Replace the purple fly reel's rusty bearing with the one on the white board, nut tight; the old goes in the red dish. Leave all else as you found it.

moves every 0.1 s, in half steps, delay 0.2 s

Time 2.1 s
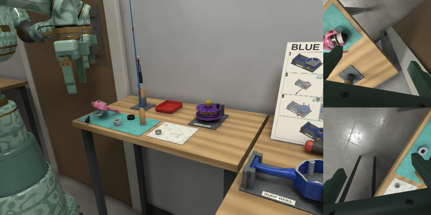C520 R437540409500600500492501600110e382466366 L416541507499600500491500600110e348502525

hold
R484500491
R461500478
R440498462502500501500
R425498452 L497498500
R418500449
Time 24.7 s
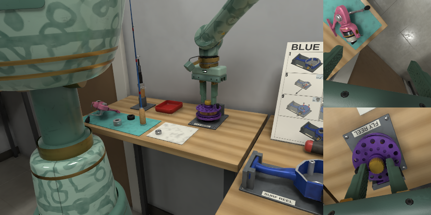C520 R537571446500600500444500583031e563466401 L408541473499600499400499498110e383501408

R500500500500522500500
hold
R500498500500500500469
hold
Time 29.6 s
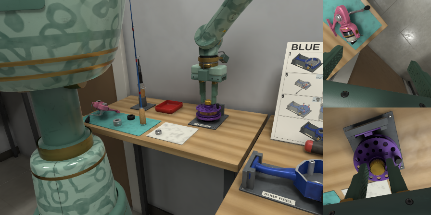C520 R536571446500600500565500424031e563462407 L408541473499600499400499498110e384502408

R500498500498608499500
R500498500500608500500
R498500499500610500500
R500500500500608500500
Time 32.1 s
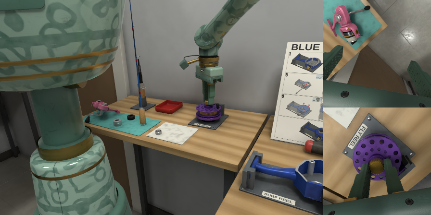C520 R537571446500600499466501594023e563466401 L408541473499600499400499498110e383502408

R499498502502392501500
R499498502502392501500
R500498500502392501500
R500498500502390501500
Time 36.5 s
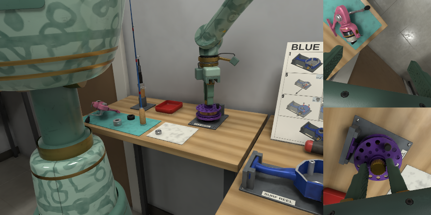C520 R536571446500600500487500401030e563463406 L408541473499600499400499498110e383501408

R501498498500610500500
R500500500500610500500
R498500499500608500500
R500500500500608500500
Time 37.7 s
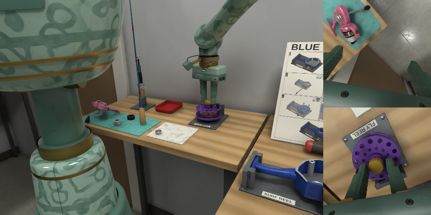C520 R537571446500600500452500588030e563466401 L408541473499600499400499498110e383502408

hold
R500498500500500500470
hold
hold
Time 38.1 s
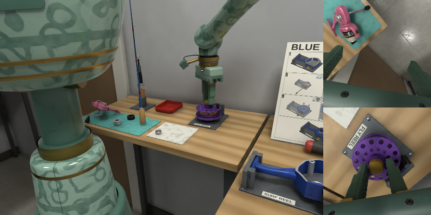C520 R536571446500600500469500595030e563466401 L408541473499600499400499498110e383502408

hold
R499500502500492500500
R499498502502452501500
R499498502502412501500
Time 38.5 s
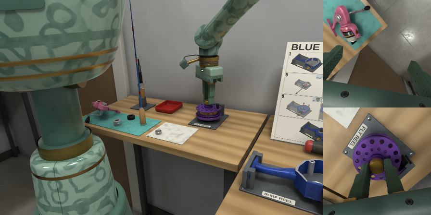C520 R537571446500600500468500595024e563466401 L408541473499600499400499498110e383502408

R499498502502394501500
R499498502502392501500
R500498500502392501500
R500498500502390501500
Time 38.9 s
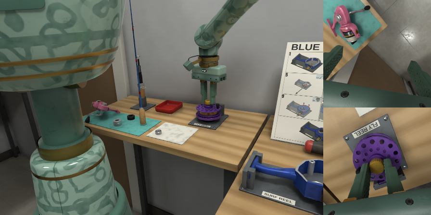C520 R536571446500600500417500556024e563465402 L408541473499600499400499498110e383502408

R500498500502392501500e502488510
R500496500502392501500
R502496501502390501500
R502496501502392501500
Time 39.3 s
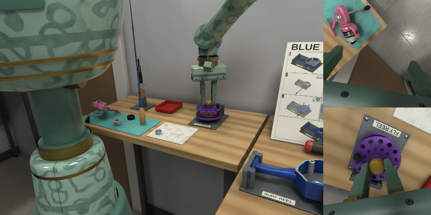C520 R536571446500600500403500475024e563464404 L408541473500600499400500498110e383501408

R502496501502392501500
R502496501500392500500
R503496500500392500500
R503496503500392500500
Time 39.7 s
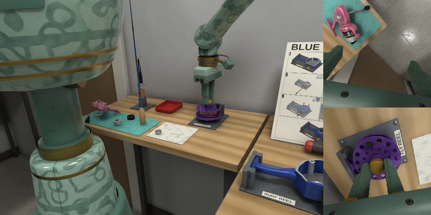C520 R536571446500600500453500412024e563463405 L408541473499600499400499498110e383501408

R503494503501390498500
R503494503503390500500
R503494503500392500500
R503494503503392500500
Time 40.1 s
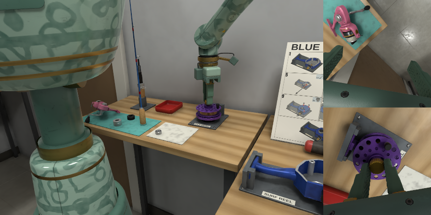C520 R536571446500600500534500406024e563462406 L408541473499600499400499498110e383501408

R503494503503392500500
R502494504503392500500e502488510
R502494504502390501500
R502492504502390501500
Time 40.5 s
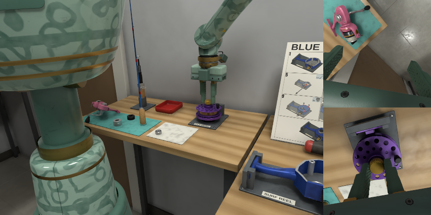C520 R536571446500600499593500462024e563461408 L408541473499600499400499498110e383501408

R502492504502392501500
R500496503503400500500
R498500499502438501500
hold
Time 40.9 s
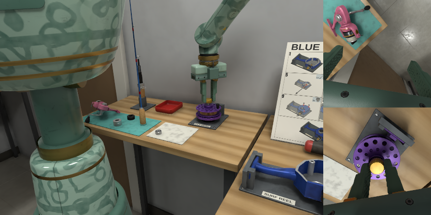C520 R537570446500600500590500543024e563459409 L408541473500600499400499498110e383501408

R501500498500498500500
hold
R497496497
R488482490500506500500
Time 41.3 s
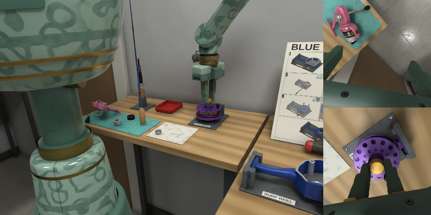C520 R537570446500600500581500559024e564459409 L408541473499600499400499498110e383502408

R476472479500514500500
R451484461500528500500
R430504443498540499500
R424518438498544499500
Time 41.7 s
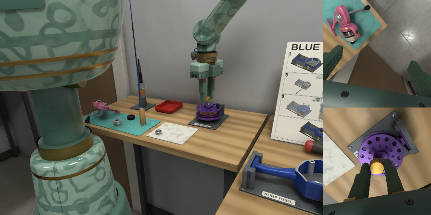C520 R533566443500600500586500552024e565458407 L408541473499600499400499498110e383501408

R427532444500542500500
R447556458499530502500
R468574473499518502500
R486568488
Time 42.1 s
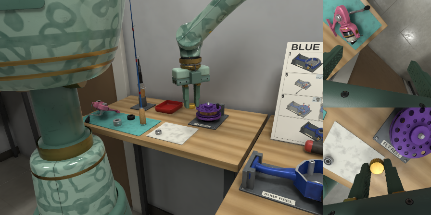C520 R517572431500600500597500524024e560467406 L408541473499600499400499498110e383502408

R497550497503502500500
R500532500
R500518500500500500512
R498508499
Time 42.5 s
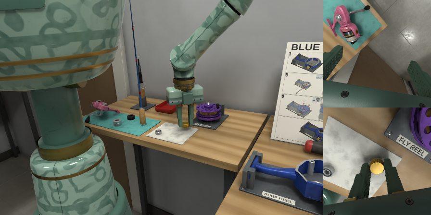C520 R514586428500600500598500518024e554475407 L408541473499600499400499498110e383502408

hold
hold
hold
hold
R502468501500500500503
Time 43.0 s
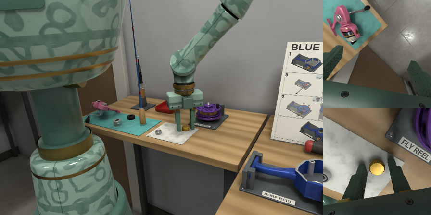C520 R514587428500600500598500518036e554476407 L408541473499600499400499498110e383502408

R506438505500502500528
R523422517
R538420530500506500523
R556436545500524500500
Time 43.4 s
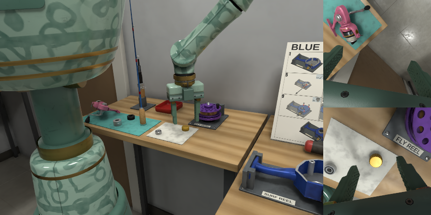C520 R516576430500600500598500517064e559469406 L408541473499600499400499498110e383502408

R570464557500542500517
R576492559498552499500
R570512557498552499500
R543538536500534500500
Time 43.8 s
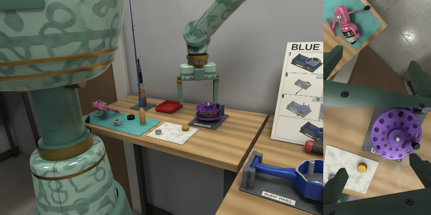C520 R530568441500600500599500489104e564460406 L408541473499600499400499498110e383502408

R518556516500514500500
R503548503
R498530499501500498460
R501514498501500498460
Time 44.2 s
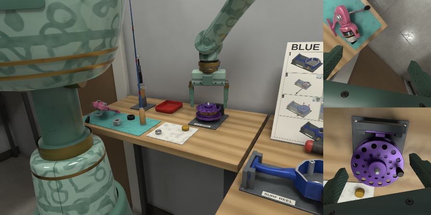C520 R536577446500600499596500473104e560466409 L408541473499600499400499498110e383502408

R500504500500500500460
R500502500500500500490
R500502500500500500490
R500502500500498500490
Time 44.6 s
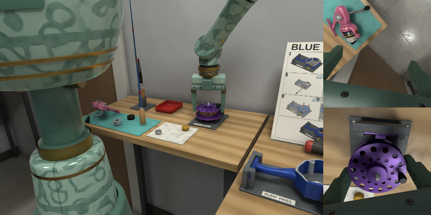C520 R536579446500600499596500473087e559467409 L408541473500600499400499498110e383501408

hold
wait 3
R500476500
R501448498
R501434496
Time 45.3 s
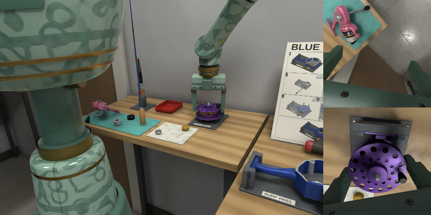C520 R536578446500600499596500474087e560466409 L408541473499600499400499498110e383502408

R502434486
R503456450500500500500
R506484416
R507500399
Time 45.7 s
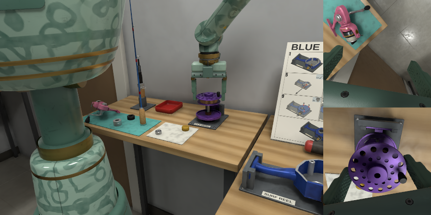C520 R537565444500600500596500474087e567456403 L408541473500600499400499498110e383501408

R507508393
R506522397
R505538410
R503560437
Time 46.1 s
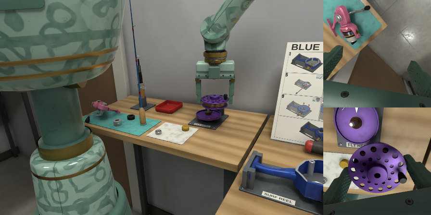C520 R538566421500600500596500474087e570452394 L408541473500600499400499498110e383501408

R501576462500502500500
R500570482e476552513
R500552494
R502534501
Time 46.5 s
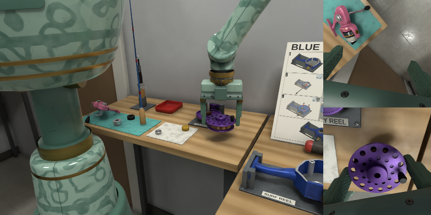C520 R539580409500600500596500473087e567462394 L408541473499600499400499498110e383501408

R500518500500500500518
R500508500
hold
hold
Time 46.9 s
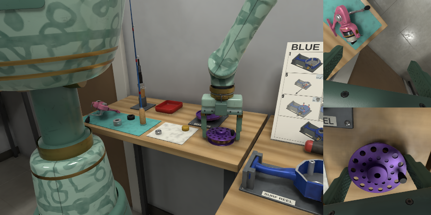C520 R539587409500600500596500473105e564466395 L408541473499600499400499498110e383501408

hold
hold
R498472499
R499446502500500500496
R500432513
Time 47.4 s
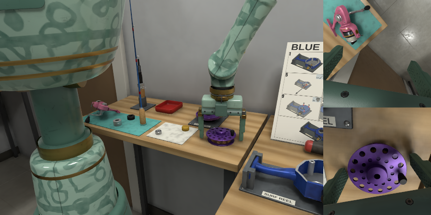C520 R539585409500600500596500473105e565464395 L408541473499600499400499498110e383501408

R498426530500500500486
R496434554
R495452574500498500479
R493474586
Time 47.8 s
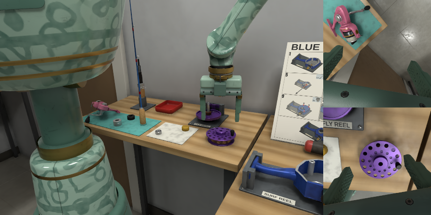C520 R539570416500600500596500473087e570453395 L408541473499600499400499498110e383501408

R492492590500500500480
R493500591
R494502587500500500490
R496502567
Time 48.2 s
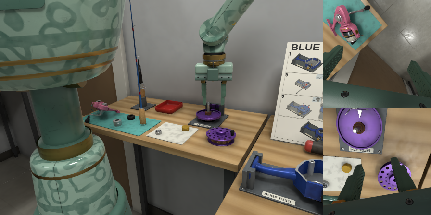C520 R537567435500600500596500473046e567456402 L408541473499600499400499498110e383501408

R495502546
R496502523
R499500507
hold
